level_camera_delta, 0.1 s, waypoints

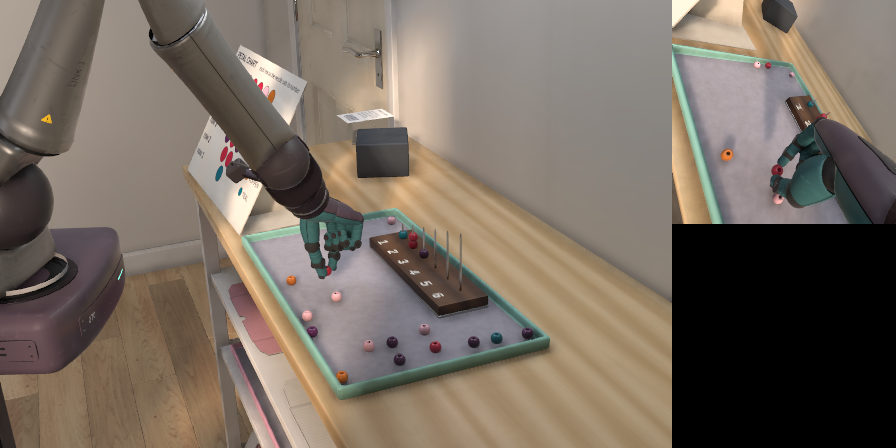R -43 547 1141, 0 100 1, 54 0 84, 4, tips 15 34 124, 15 61 125, 7 44 67, -9 41 60, -21 40 54. Camera 598, -2 39 92, 100 5 0

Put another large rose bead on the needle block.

R523486509499501500496t500504499i500496499m500500500r500499501l501500500
